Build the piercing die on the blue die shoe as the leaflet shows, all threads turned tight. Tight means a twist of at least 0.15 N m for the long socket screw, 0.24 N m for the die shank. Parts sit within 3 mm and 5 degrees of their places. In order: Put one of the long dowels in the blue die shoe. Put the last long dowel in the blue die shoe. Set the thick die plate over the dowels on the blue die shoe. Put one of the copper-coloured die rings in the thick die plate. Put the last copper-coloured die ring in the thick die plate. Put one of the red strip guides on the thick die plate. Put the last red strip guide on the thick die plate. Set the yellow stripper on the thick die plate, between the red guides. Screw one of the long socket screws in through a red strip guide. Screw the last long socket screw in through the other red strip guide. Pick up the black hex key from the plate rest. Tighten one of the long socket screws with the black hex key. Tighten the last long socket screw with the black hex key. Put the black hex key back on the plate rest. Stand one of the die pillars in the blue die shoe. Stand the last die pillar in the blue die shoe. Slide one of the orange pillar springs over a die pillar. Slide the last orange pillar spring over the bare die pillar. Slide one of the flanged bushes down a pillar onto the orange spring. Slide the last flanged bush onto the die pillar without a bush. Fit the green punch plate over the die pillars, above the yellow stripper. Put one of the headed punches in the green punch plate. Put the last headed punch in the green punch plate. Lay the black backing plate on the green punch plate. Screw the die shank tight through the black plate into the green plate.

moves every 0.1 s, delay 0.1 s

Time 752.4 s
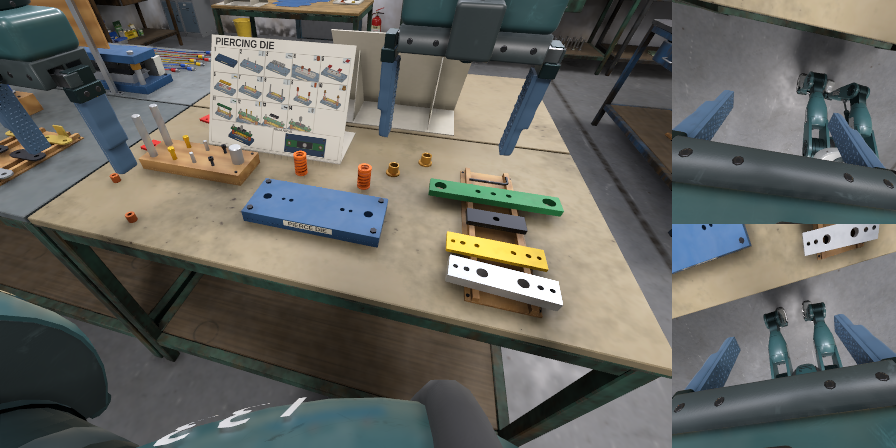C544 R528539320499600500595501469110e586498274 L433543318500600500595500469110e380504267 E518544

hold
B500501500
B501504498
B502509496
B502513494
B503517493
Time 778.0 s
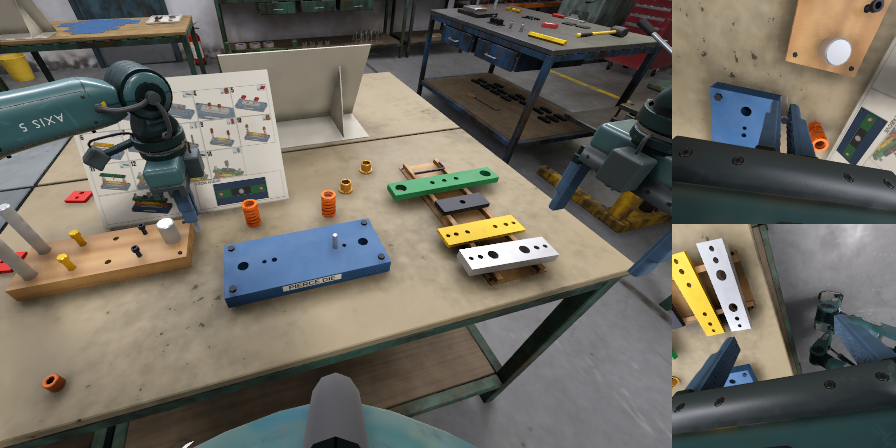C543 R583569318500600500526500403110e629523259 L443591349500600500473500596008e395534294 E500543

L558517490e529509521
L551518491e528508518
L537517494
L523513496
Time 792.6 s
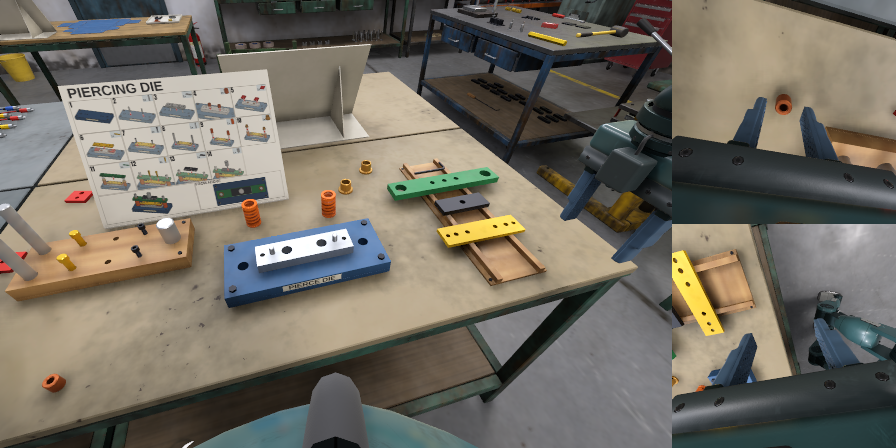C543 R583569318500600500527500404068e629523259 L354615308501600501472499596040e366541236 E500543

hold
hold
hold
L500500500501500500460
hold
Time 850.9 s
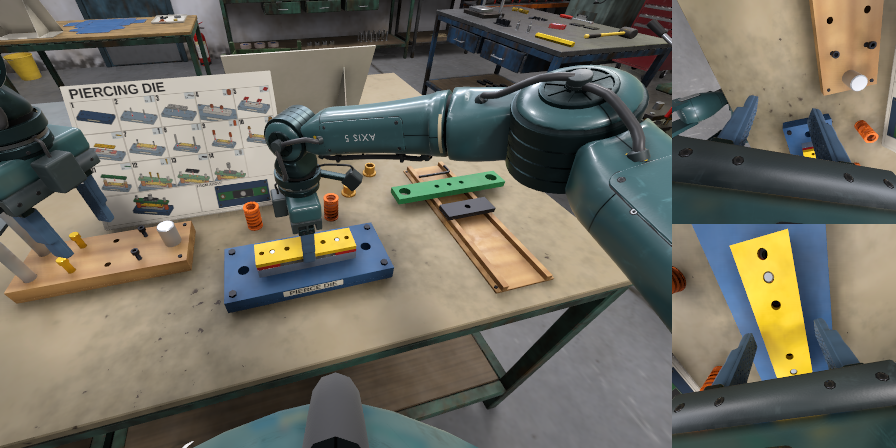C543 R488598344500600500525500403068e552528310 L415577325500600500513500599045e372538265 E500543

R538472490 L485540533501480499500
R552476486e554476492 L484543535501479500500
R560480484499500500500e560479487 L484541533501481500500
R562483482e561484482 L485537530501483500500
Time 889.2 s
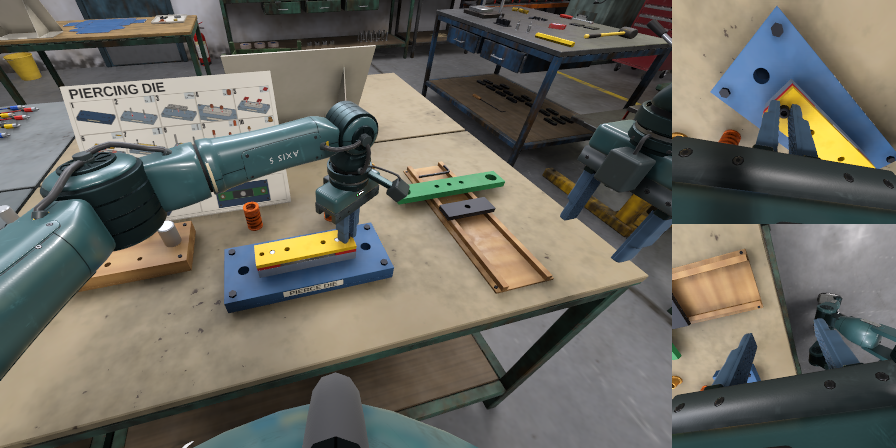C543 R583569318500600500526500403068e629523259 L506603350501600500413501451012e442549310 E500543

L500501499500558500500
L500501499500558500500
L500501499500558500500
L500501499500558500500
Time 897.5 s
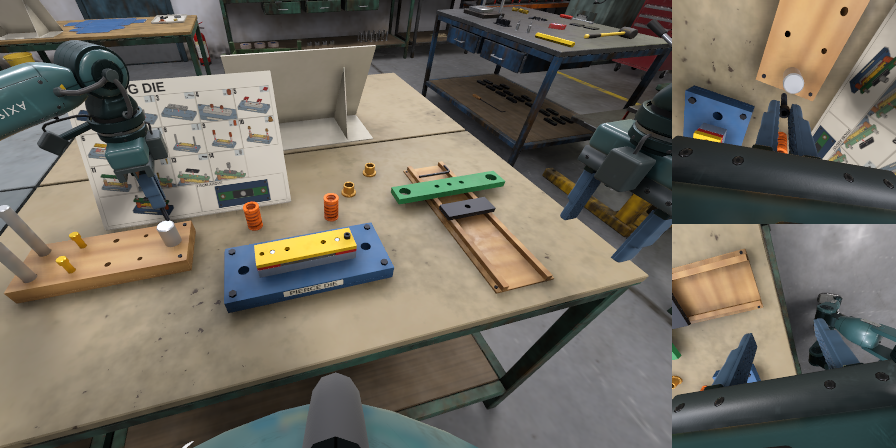C543 R583569318500600500526500403068e629523259 L428585352500600501454499589012e389538288 E500543

L564503480500485499500
L564504481500485499500
L561504482499486499500
L555507483499487500500
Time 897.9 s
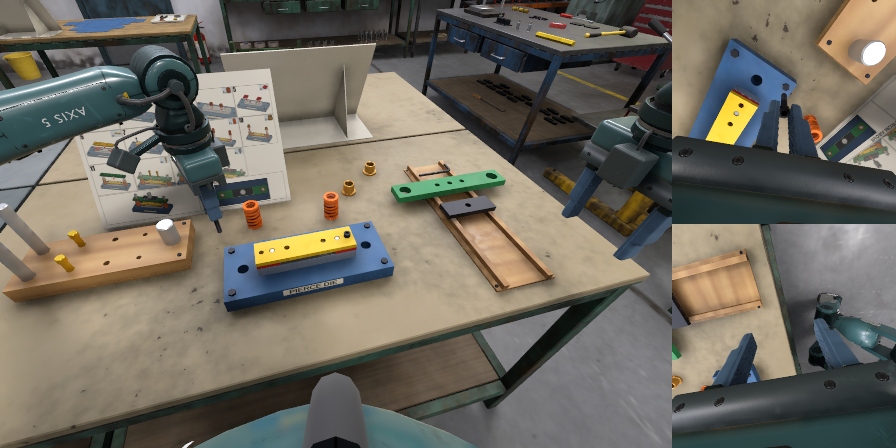C543 R583568318500600500526500403068e629523259 L458586343501600500435500576012e398537296 E500543

L540509488500490500500
L525509492500494499500
L511505497500497499500
L504502499
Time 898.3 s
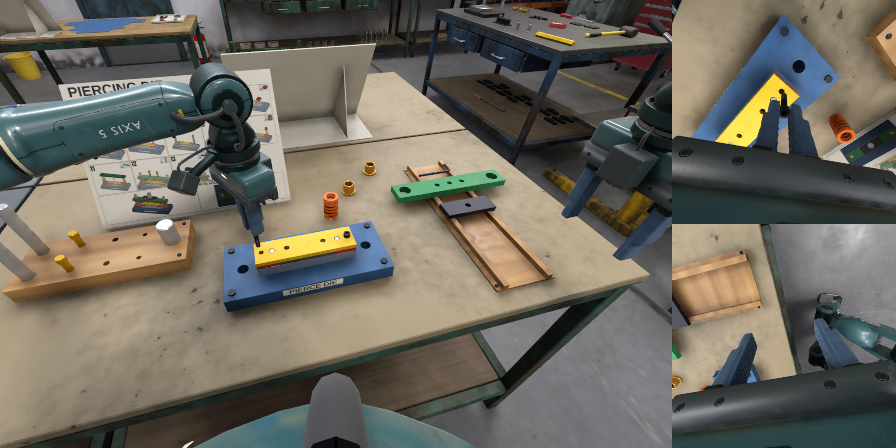C543 R583568318500600500526500403068e629523259 L467589340501600500429501570012e404539300 E500543

hold
hold
L499504500
L498507500501499500500
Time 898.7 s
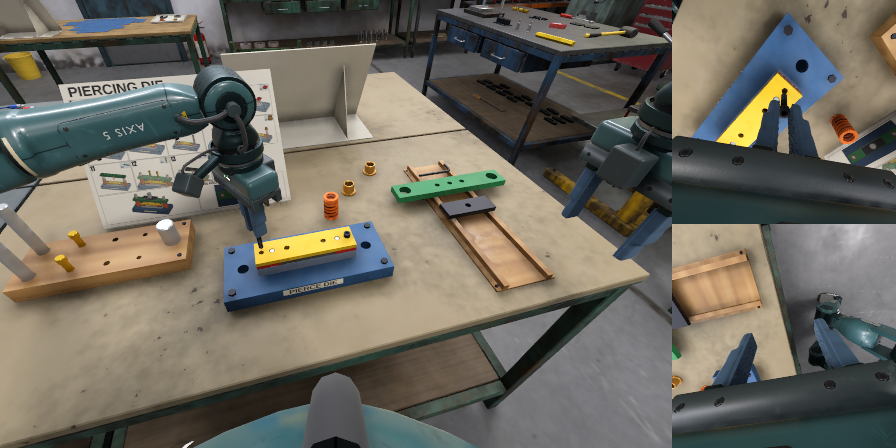C543 R583568318500600500526500403068e629523259 L467589340501600500429501570012e404539300 E500543

L499509500
L500508500
L500511500
L500514500
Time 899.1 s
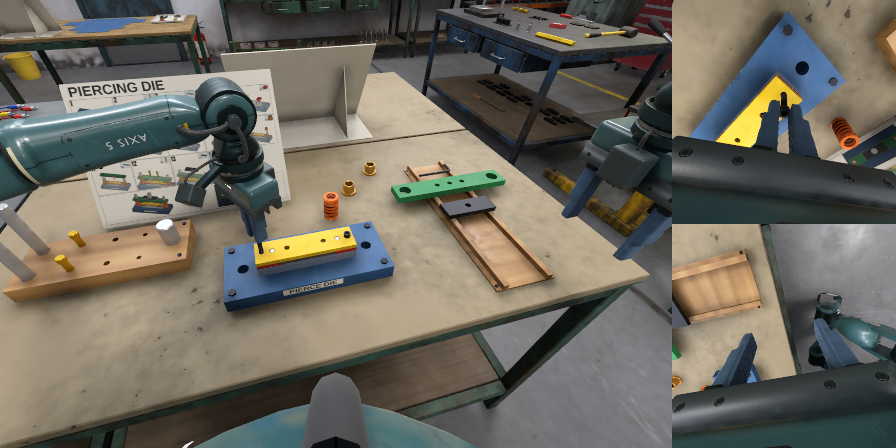C543 R583568318500600500526500403068e629523259 L467593340501600501428500570012e403541300 E500543

L500518500
L501519500
L500514500
L500509500
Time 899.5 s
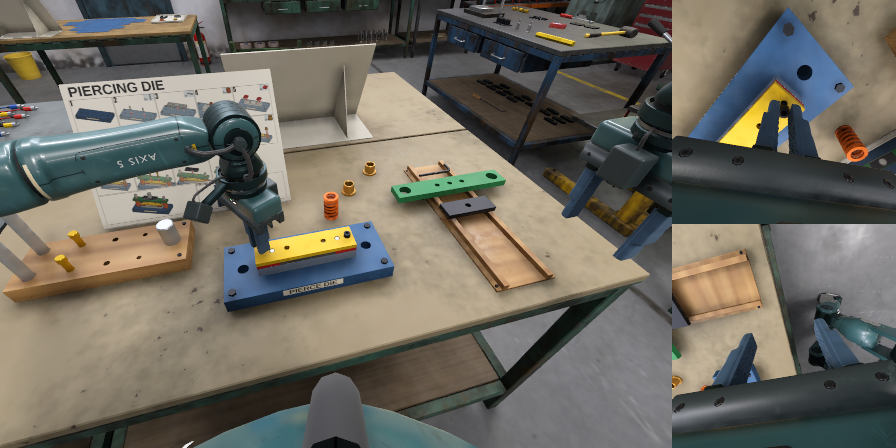C543 R583568318500600500526500403068e629523259 L467601340501600501428500570012e404544299 E500543

L500504500
hold
hold
L500502500500523500500
L500502500500545500500
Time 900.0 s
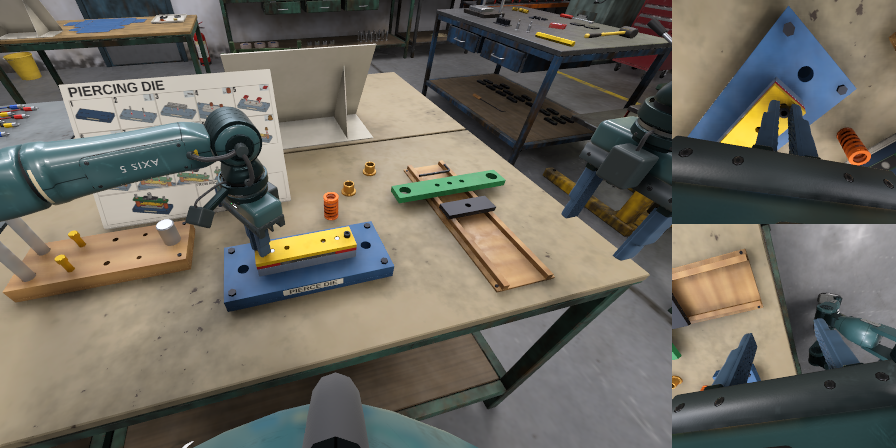C543 R583568318500600500526500403068e629523259 L467601340501600501430500572012e404545300 E500543

L500502500500555500500
L500502500500556500500
L500502500500556500500e500496500
L500502500500556500500
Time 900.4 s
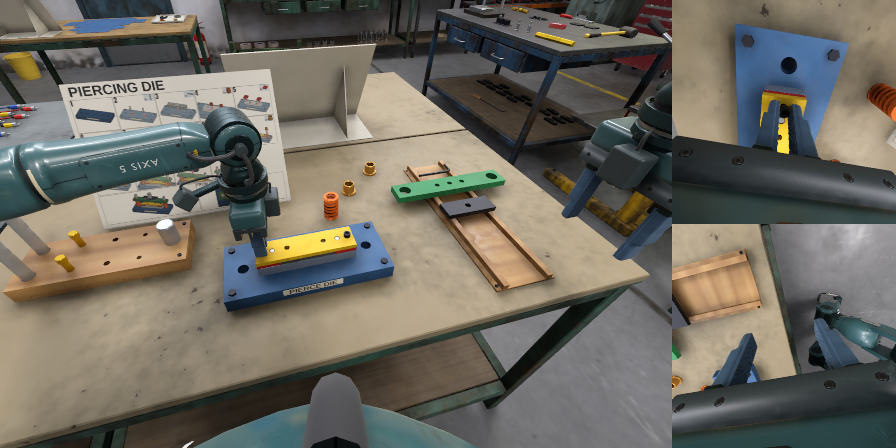C543 R583569318500600500526500403068e629523259 L467602340501600501511499599012e404544300 E500543

L500502500500556500500
L500502500500556500500
L501502500501556500500
L501502500501556500500
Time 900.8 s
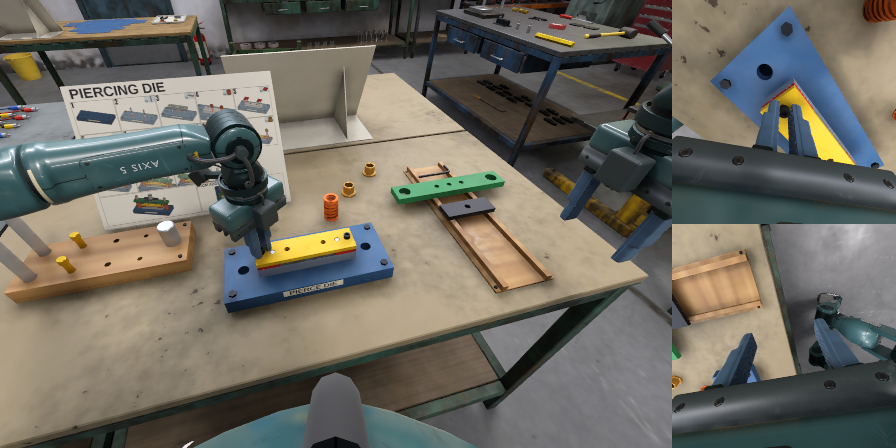C543 R583569318500600500526500403068e629523259 L467602340501600500573499569012e404544300 E500543

L501502500500557500500
L501501500500557500500
L501501500500556500500
L501501500500556500500
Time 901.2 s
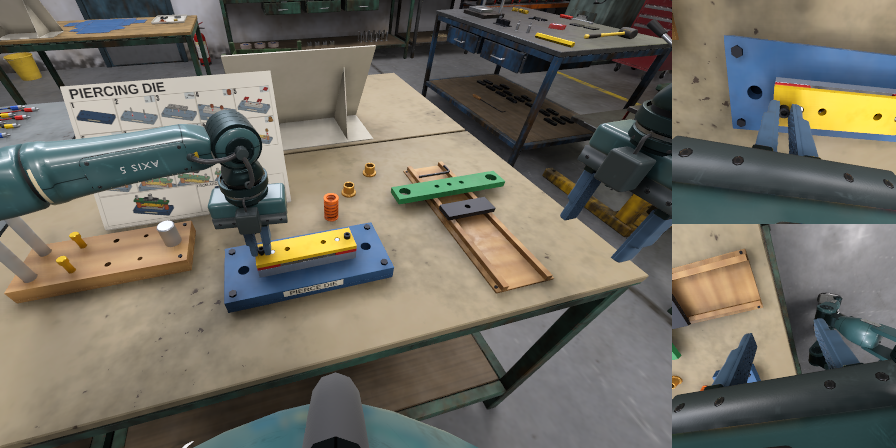C543 R583569318500600500526500403068e629523259 L467602340501600501600499494012e404544299 E500543

L501501500500556500500
L501501500500552500500
L501501500500534500500
hold
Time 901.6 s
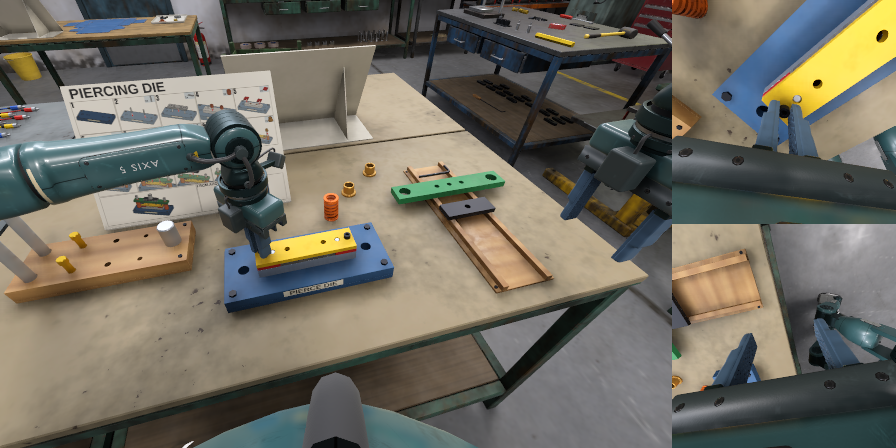C543 R583569318500600500526500403068e629523259 L467602340501600500569499428012e404544299 E500543

hold
hold
L501501500500500500512
hold
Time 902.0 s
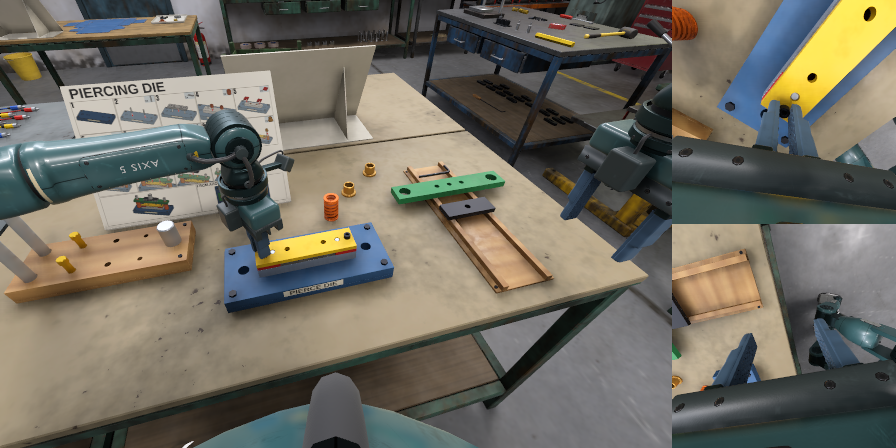C543 R583569318500600500526500403068e629523259 L467602340501600500566499424016e404544300 E500543

hold
hold
L500500500500489500500
L500499500500468500500e501496501
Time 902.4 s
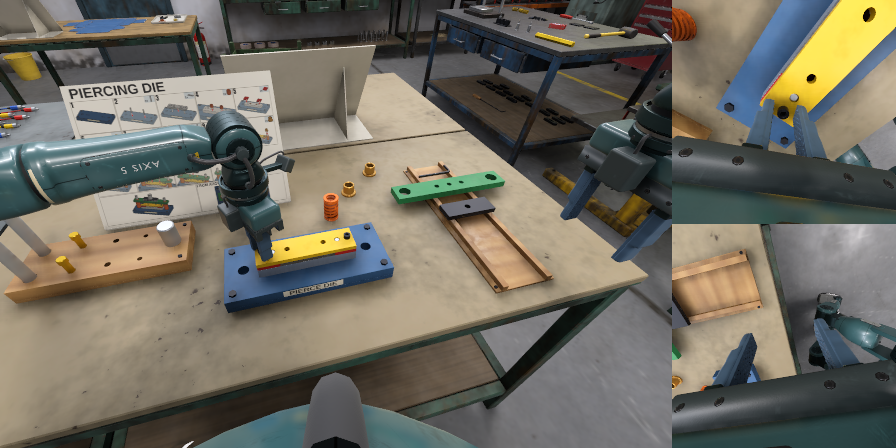C543 R583569318500600500526500403068e629523259 L467602340501600500574499432024e404544300 E500543

L500499500500452500500
L500499500500446500500
L500499500500446500500
L499500500500446500500
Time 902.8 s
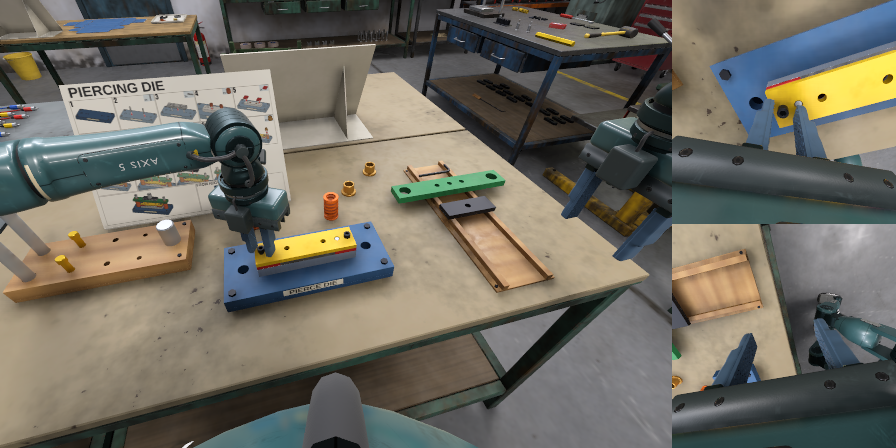C543 R583569318500600500526500403068e629523259 L467601340501600501600499493024e404543300 E500543

L500500500500446500500
L500500500500446500500
L500500500500446500500
L500500500500446500500
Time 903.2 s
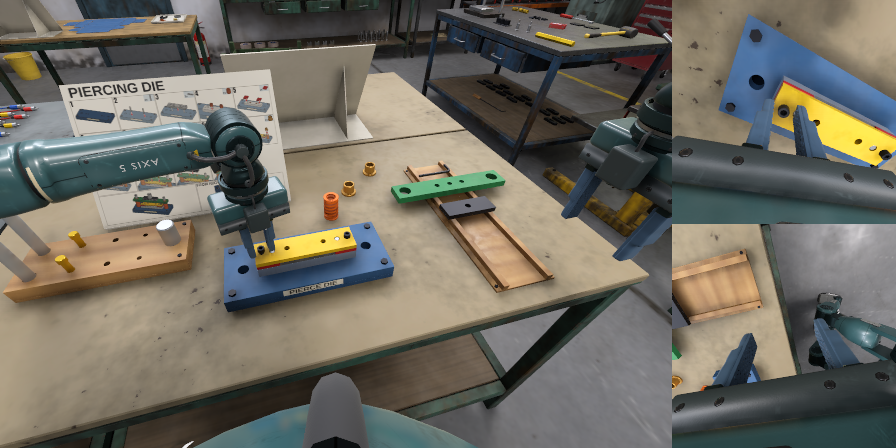C543 R583569318500600500526500403068e629523259 L467601340501600501569499572024e404544300 E500543

L500500500500446500500
L500500500500446500500e500498500
L500500500500446500500
L500500500500446499500
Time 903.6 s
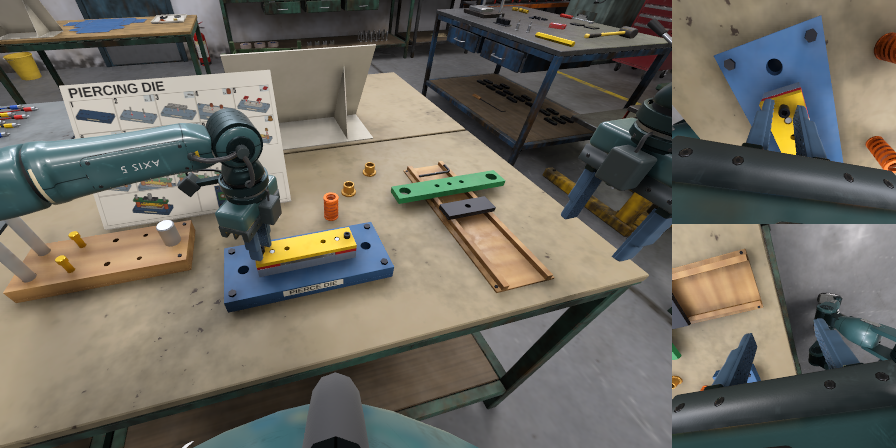C543 R583569318500600500526500403068e629523259 L467602340501600501508499600024e404544300 E500543

L500501500500446499500
L500500500500446500500
L500500500500446500500
L500500500500446500500
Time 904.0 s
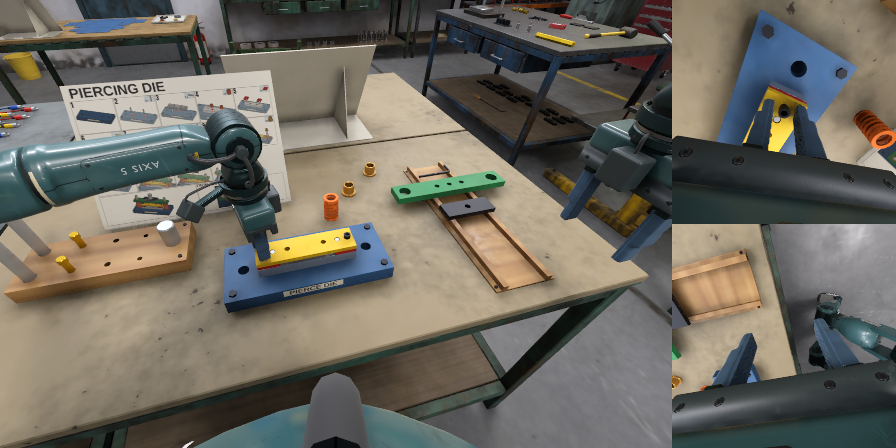C543 R583569318500600500526500403068e629523259 L467602340501600501428501569024e404545299 E500543

L500500500500446500500
L500500500500446500500e500498500
L500500500500446500500
L500500500500446500500
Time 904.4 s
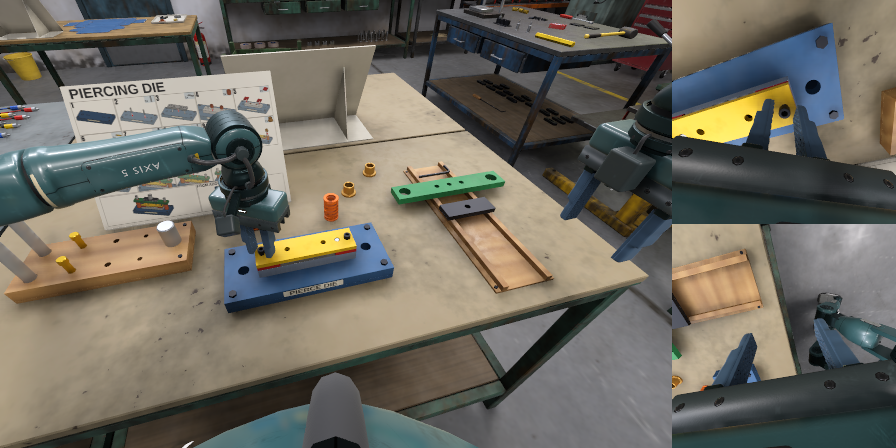C543 R583570318500600500526500403068e629523259 L467602340501600501400501498024e404546299 E500543

L500500500499446500500
L500500500499447500500
L500500500500446500500
L500500500500446500500
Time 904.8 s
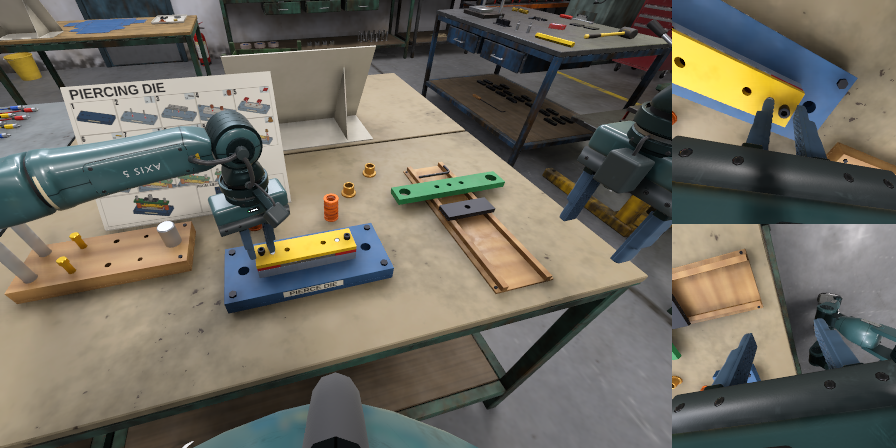C543 R583570318500600500526500403068e629523259 L467602340501600500423501436024e404547299 E500543

L500500500500446500500
L500500500500446500500e501498501
L500500500500445500500
L500500500500446500500
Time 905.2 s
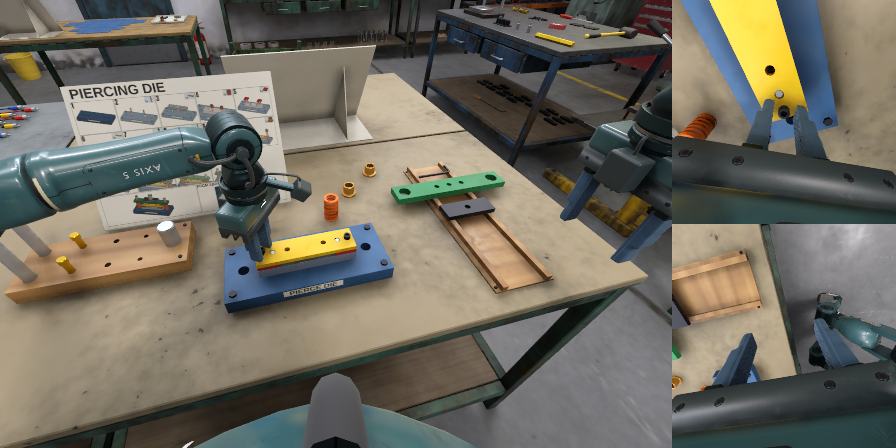C543 R583569318500600500526500403068e629523259 L467602340501600501492501400024e404547299 E500543

L500500500499458500500
L501500500500478500500
L501500500500494500500
hold
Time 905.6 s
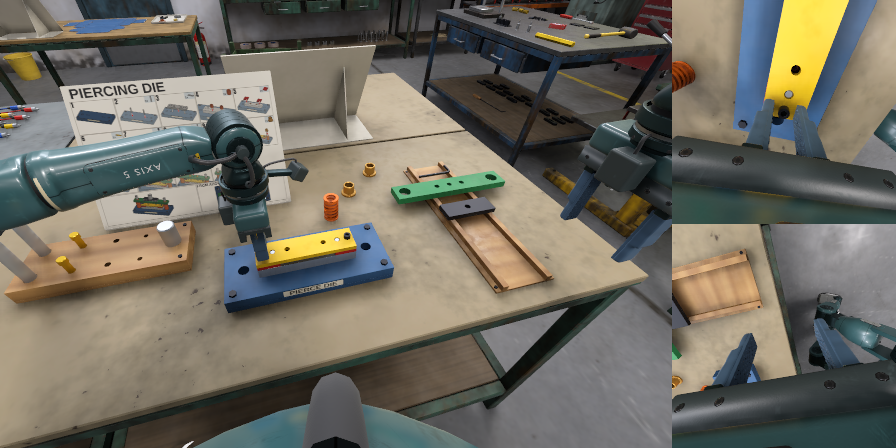C543 R583569318500600500526500403068e629523259 L467602340501600501530500404024e404547299 E500543

hold
L499500500500500500476
hold
L500500500
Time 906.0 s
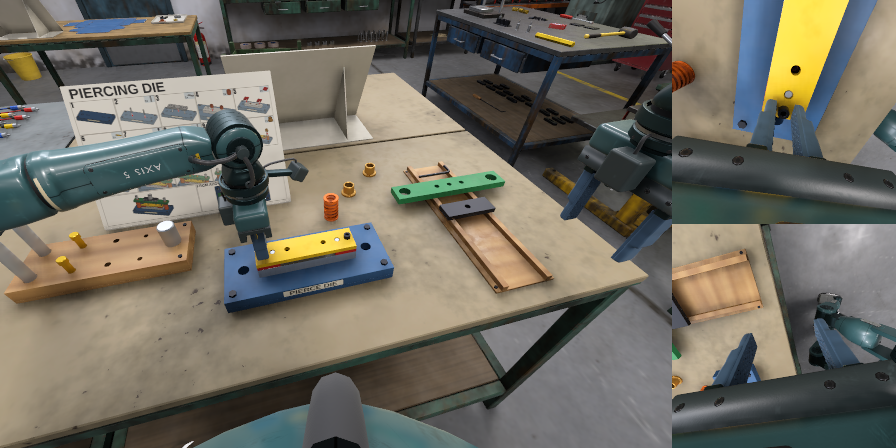C543 R583569318500600500526500403068e629523259 L467602340501600500529500404013e404547299 E500543

hold
hold
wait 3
L500500500500512500500
L500500500500533500500
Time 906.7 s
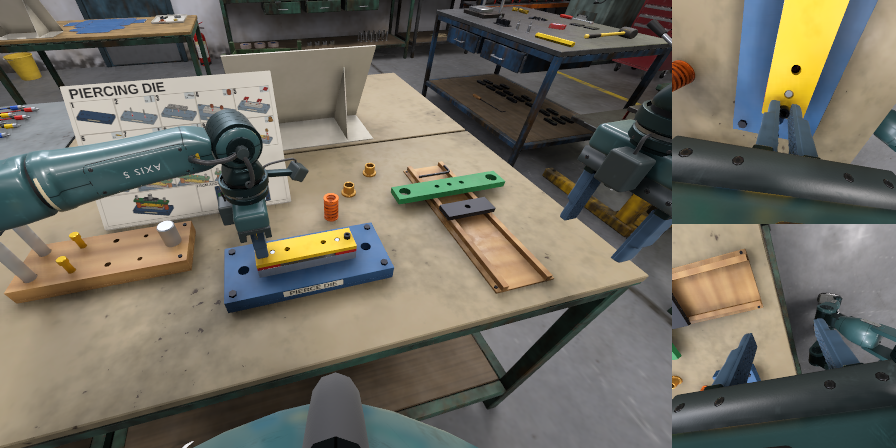C543 R583569318500600500526500403068e629523259 L467602340501600500524500403012e404547299 E500543

L500500500500548500500
L500500500500552500500
L500500500500553500500
L500500500500555500500
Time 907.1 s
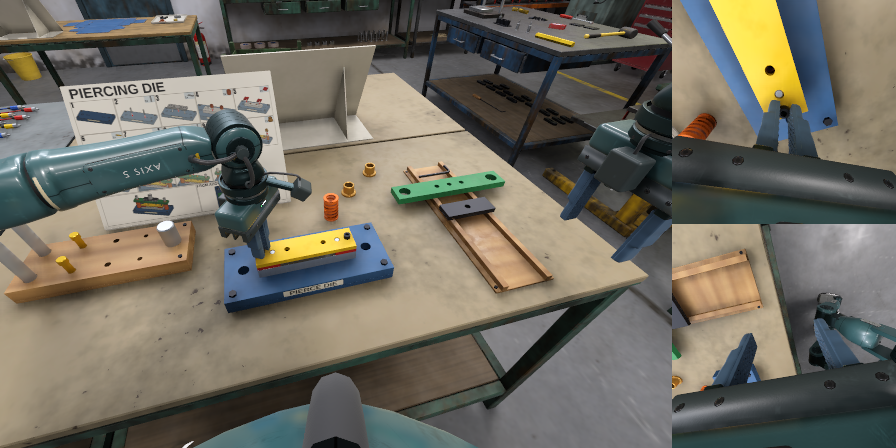C543 R583569318500600500526500403068e629523259 L467602340501600500453501412012e404547299 E500543

L500500500500554500500
L500500500500554500500
L500500500500554500500
L500500500500554500500
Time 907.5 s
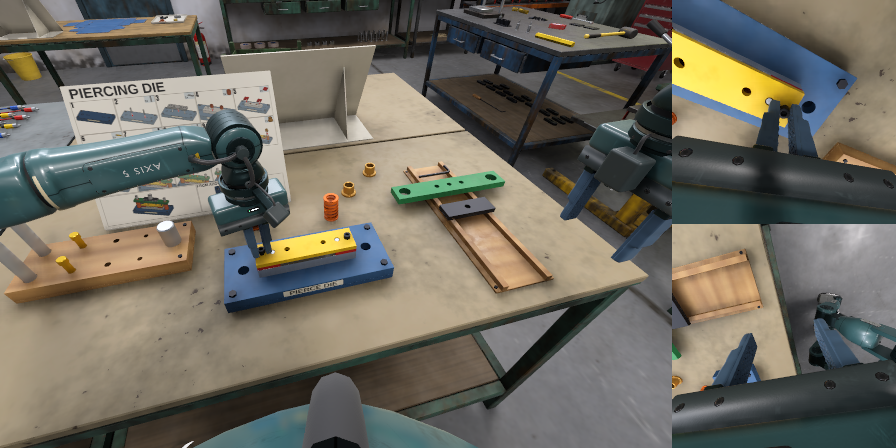C543 R583569318500600500526500403068e629523259 L467602340501600500404501471012e404547299 E500543

L501500501500554500500e501496501
L501500501500554500500
L501500501501554500500
L501500500501554500500
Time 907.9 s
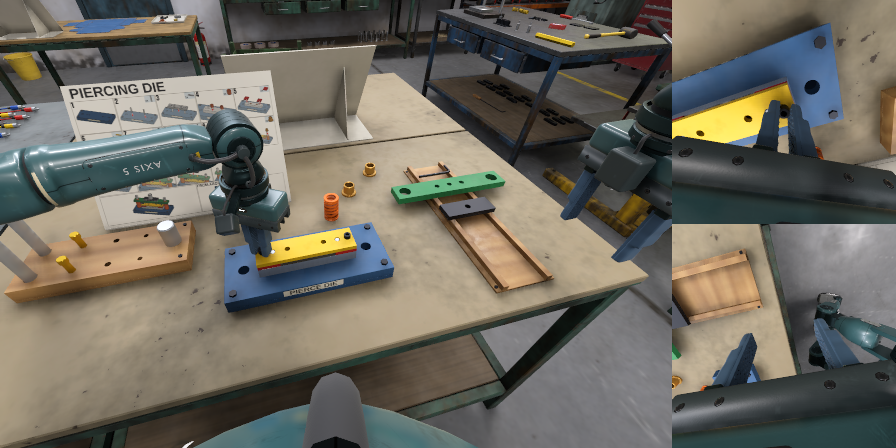C543 R583569318500600500526500403068e629523259 L467602340501600500412500547012e404545300 E500543

L501500500500554500500
L501500500500554500500
L501500500500554499500
L501500500500554499500
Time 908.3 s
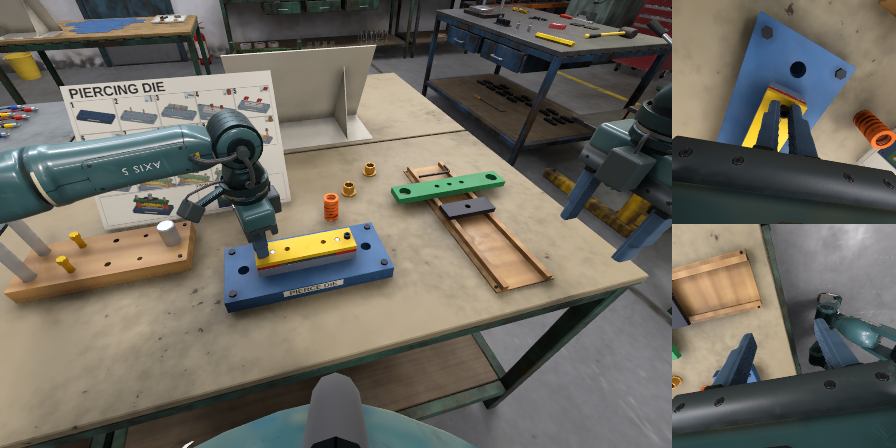C543 R583569318500600500526500403068e629523259 L467602340501600500470500595012e404545299 E500543

L501500500500554500500
L501500500500554500500e501496501
L501500500500554500500
L501500500500554500500
